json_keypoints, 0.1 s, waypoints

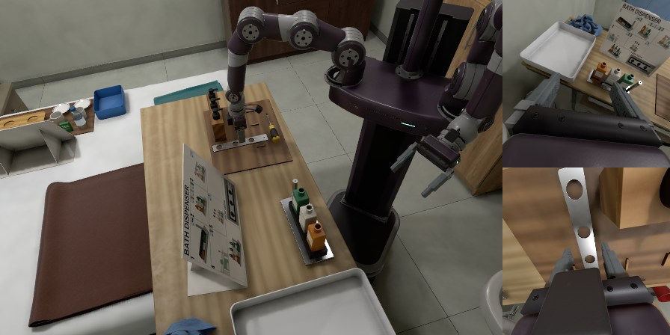R 237 -536 60, 0 0 -100, -69 -72 0, 56. L 370 138 324, 75 -37 -55, -44 -90 0, 94. Base. Camera 1046 122 1062, -52 -39 -76, -54 84 -7
{"right": {"points": [236.8, -536.4, 179.8, 263.4, -508.6, 59.9, 210.9, -563.3, 59.6]}, "left": {"points": [279.5, 181.5, 390.0, 344.8, 86.3, 324.4, 394.7, 188.8, 324.3]}, "base": [0.0, 0.0, 0.000]}

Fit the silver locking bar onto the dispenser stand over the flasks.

{"right": {"points": [235.6, -533.7, 157.8, 262.2, -506.0, 38.0, 209.8, -560.7, 37.7]}, "left": {"points": [280.2, 180.3, 388.9, 345.6, 85.1, 323.4, 395.4, 187.6, 323.3]}, "base": [-0.4, 0.3, 0.000]}
